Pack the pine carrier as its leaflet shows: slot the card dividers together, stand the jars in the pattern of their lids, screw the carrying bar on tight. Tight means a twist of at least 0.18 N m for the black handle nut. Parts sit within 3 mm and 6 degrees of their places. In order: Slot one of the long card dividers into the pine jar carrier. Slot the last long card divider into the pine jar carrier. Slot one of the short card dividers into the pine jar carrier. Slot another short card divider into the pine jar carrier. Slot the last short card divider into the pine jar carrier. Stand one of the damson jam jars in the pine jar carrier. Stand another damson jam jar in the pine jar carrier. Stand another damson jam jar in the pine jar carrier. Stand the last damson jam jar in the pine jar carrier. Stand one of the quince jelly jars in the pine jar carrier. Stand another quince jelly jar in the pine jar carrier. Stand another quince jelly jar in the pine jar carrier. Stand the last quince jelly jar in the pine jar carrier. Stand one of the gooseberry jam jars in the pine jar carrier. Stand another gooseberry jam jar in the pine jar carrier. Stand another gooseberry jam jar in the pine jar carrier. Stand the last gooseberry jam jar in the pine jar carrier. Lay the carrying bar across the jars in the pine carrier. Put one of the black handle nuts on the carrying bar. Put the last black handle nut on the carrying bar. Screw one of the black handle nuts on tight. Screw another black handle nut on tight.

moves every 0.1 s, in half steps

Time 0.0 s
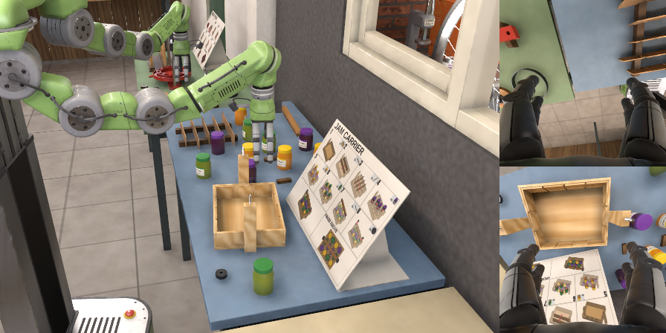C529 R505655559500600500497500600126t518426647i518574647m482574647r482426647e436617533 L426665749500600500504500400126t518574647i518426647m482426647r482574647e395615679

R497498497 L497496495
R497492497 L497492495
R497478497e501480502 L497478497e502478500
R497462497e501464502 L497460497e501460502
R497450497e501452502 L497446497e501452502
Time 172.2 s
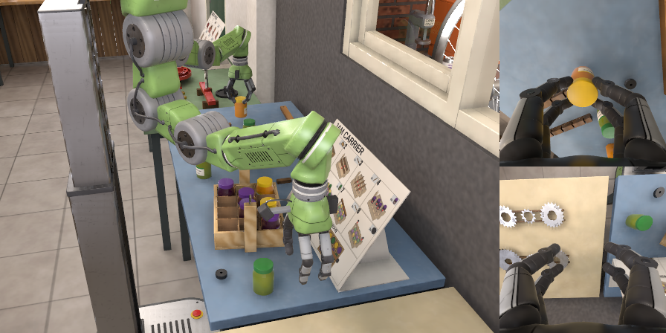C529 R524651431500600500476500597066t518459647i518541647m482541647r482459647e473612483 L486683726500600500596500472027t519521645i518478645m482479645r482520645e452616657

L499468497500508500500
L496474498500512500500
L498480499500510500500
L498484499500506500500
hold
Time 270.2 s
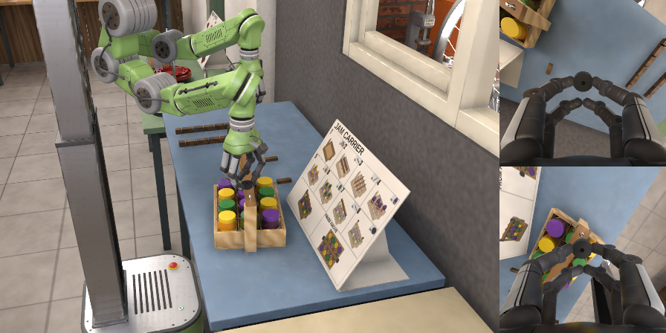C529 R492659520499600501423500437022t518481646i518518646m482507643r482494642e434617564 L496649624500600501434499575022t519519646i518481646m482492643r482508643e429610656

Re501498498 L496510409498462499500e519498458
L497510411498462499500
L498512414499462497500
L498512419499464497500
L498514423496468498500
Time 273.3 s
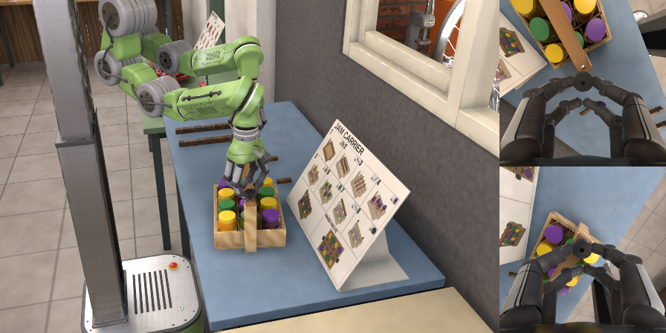C529 R494664517499600502423500437022t518481646i518518646m482507643r482494642e436618562 L495659589500600500409500541022t519519647i518481646m482492643r482508643e437613636

L492504485
L491506487t500492497i500512496m500501499r500499499
L493506492t500491497m500502499r500498499
L495508497
L497506501i500513496
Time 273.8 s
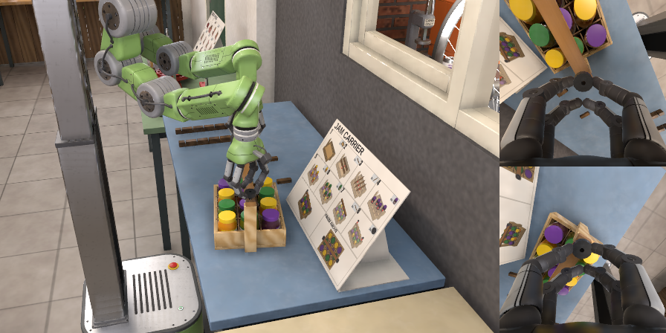C529 R494664517499600502423500437022t518481646i518518646m482507643r482494642e436618563 L494661586500600501409499541022t519519647i518481646m482492642r482507642e437614635

L497506501
L497508501
L496508503
L496506503
hold
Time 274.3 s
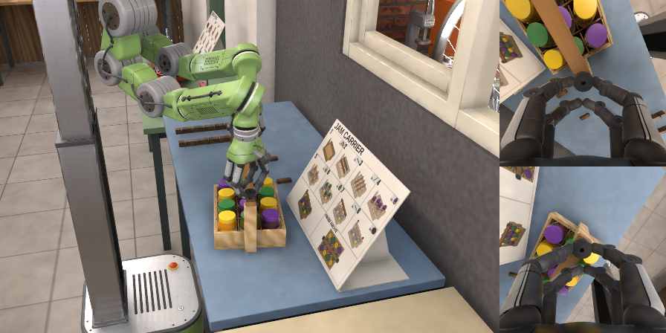C529 R494664517499600502423500437022t518481646i518518646m482507643r482494642e436618562 L494664586500600501409500540022t519519647i518481646m482492642r482507642e436615635

Li500512496
hold
hold
R499502502 L497502501
R499506502 L497506501
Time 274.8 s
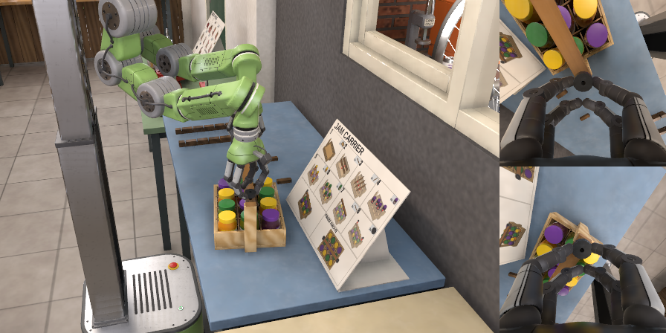C529 R495665517499600502423500437022t518481646i518518646m482507643r482494642e436619562 L494664586500600501409500541022t519519647i518481646m482492642r482507642e436615635

R497506501 L497506501
R499504502500508500500 L499504502500506500500
R504502504498546499500 L504502497500546500500
R510500507498588499500 L508500493501590498500
R513500506500608500500 L511498487500612500500
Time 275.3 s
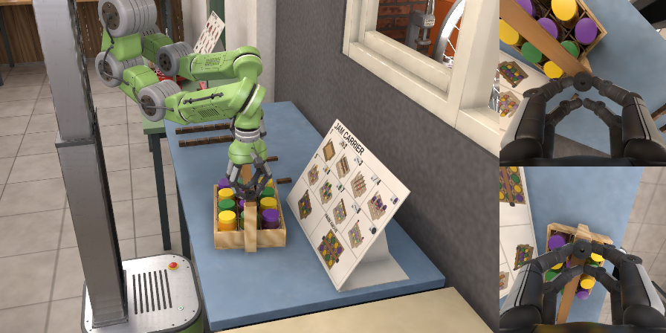C529 R496665518500600501403500476022t518481646i518519646m482507643r482494642e436621562 L496665584500600501435500576022t519519646i518481646m482493642r482507642e437614634

R514500503501612498500 L507500486500616500500t500493497i500511496m500500501r500500501
R515500501500614500500 L504498484498614499500
R514500498500614500500e514512489 L499498484498614499500m500499500r500501500
R512500495501612498500e513506491 L495498484500614500500
R511500492501612498500e512506490 L492498485500616500500
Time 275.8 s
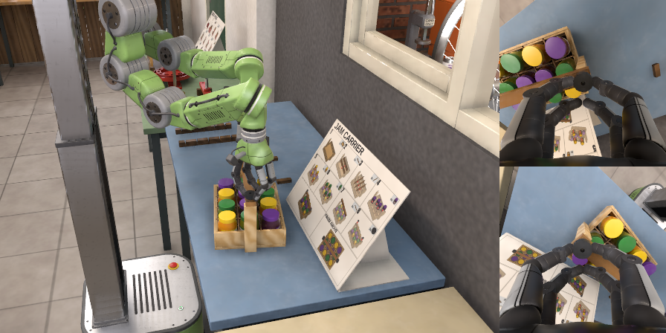C529 R500666517502600501431500572022t518481646i518519646m482507643r482494642e440625561 L496665580500600500535500594022t519519646i518481646m482492643r482508643e439608632

R508500488500614500500e514508489 L488498487498616499500t500491497i500513495m500502499r500498499
R506500487500614500500t500509497i500485495m500499499r500501499e513508488 L485498490498614499500t500489497i500515495m500504499r500496499
R502500487500612500500e510508489 L484498492500614500500t500489496i500516494m500505498r500495498
R500500487500612500500e506502492 L480498495500616500500t500488496i500517494e498490495
R496500487500612500500e504504493 L480498499500616500500t500489496i500515494m500503499r500497499
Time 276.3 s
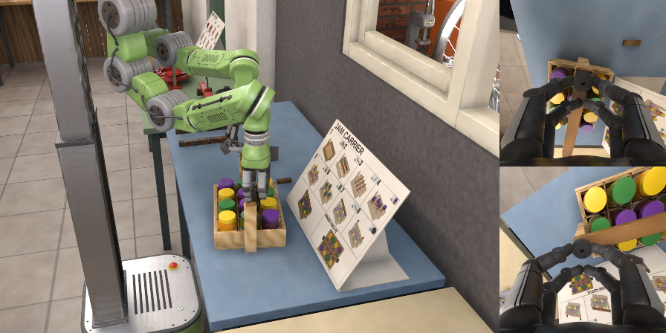C529 R502666513501600499528500596022t518481646i518518646m482508642r482494642e442627558 L493665577500600499599500513022t519519646i518481646m482493642r482506642e437605631

R493500487499614497500e503504495 L480500504500614500500t500490497i500514495m500502500r500498500e496496500
R490500488498614499500t500511496i500485495m500498499r500502499 L481500506500614500500i500513496m500501500r500499500
R487500489500612500500 L481498511500614500500t500491497
R486500493500612500500 L484498514500616500500t500492497i500511496m500499500r500501500
R484500496500614500500 L487500516500616500500t500492498i500510497r500502501e491498509
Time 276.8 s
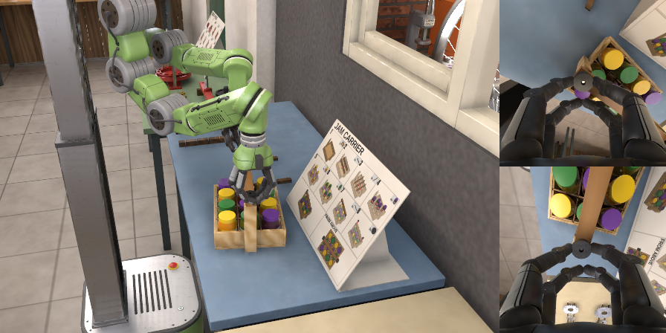C529 R499666510500600498597501523022t518480646i518517646m482508642r482494642e443629557 L488665579500600499559500419022t519519647i518481646m482492643r482507643e434604633

R483500498500614500500 L491500518500614500500t500493498i500509497m500498501r500502501e493504510
R483500503500612500500 L495500520500614500500m500498501r500502501e496504509
R484500505498614499500 L499500520500616500500e498502508
R485500508498614499500 L502500519500614500500i500508498m500498501e501500507
R486500511500614500500 L506500519500614500500t499494498r500502501
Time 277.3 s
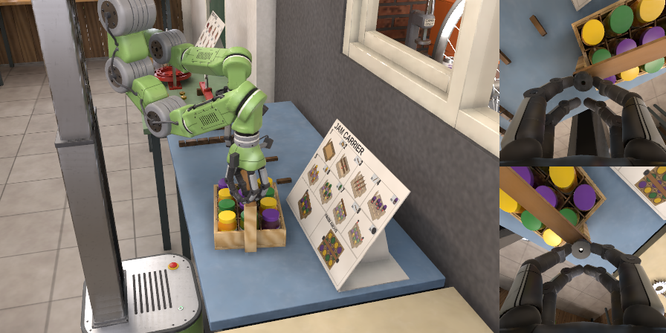C529 R494666511498600499568500427022t518479646i518517646m482508642r482494642e441631557 L488665584499600500458499409022t519519647i518481646m482490644r482509644e432605636

R488502514500614500500 L510500516500616500500e505498503
R492500516500612500500 L512500513500616500500
R494500517500606500500 L513500511500608500500e508498497
R496502512500568500500 L508500506500568500500t500494498i501507498m500499500e505504498
hold
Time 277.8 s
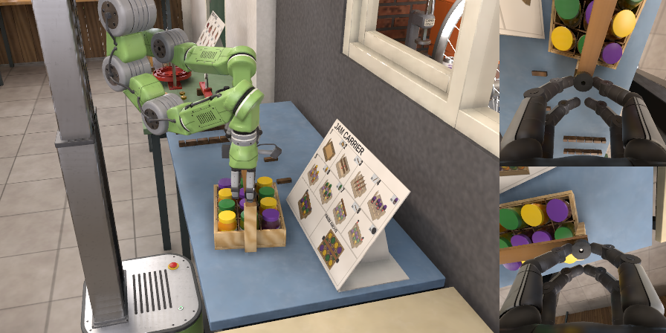C529 R493666514498600500493500400022t518480646i518517646m482508642r482494642e438630560 L491666586499600500404499471023t518520647i518481647m482489644r482511645e433604637

R499500502
L497500501501500498500i500508497
Lm500501499r500499499
Lt500493498
Rt500509497i500490496 Lt500495499i500507498m500501500
R499500502t500503499i500497499m500499500r500501500 L499498502t500498500i500502500m500500501r500501501
R499498502t500499500i500501500m500501500r500499500 Lt500501500i500499500m500499501
Rt500499500i500501500m500502500r500498500 Lt500501500i500499500m500498500r500503501
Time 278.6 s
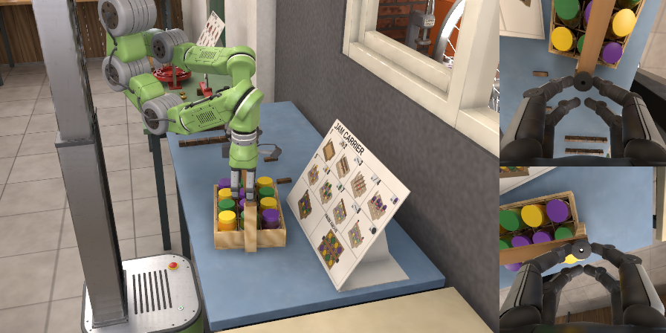C529 R493666514498600501493500400024t518479646i518518646m482508642r482494642e438630560 L491665586500600500404500471024t518520647i518480647m482489644r482511645e433604637

R497498501500492500500t500498500i500501500m500502500r500498500 L497498501500492500500t500502500i500498500m500497500r500503500
R497498496499452497500t500498500i500502500m500503500r500497500 L490498497500452500500t500502500i500497500m500496500r500504500
R498496490500408496500t500494500i500506500m500509501r500491501 L485498495500408500500t500506500i500494500m500491501r500508501
R502496487502386496500t500496500i500507500m500512503r500486503 L483498489501388498500t500506499m500489501r500511501
R504496487501384498500t500499500m500512503r500486503 L484498487501384498500t500504500i500497500m500490502r500510502
